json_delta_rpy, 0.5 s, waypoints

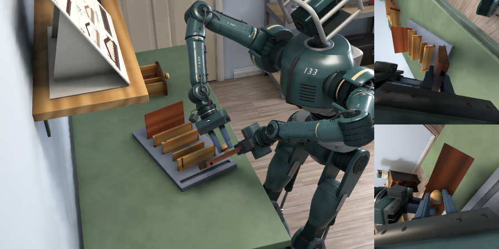R 427 -16 164, 0 70 -71, 60 -57 -56, 28. L 374 -2 140, 21 -69 -69, 0 71 -71, 16. Base. Camera 1258 1126 1281, -42 -70 -58, -83 55 -6

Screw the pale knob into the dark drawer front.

{"right": {"position": {"x": -0.2, "y": 0.2, "z": -0.1}, "rotation": {"roll": 0.0, "pitch": -0.1, "yaw": 0.1}, "grip": 0.37}, "left": {"position": {"x": -0.4, "y": 0.2, "z": 0.7}, "rotation": {"roll": 0.1, "pitch": -0.3, "yaw": 0.1}, "grip": 0.00}, "base": {"forward": -0.2, "left": -0.1, "turn_left": 0.0}}
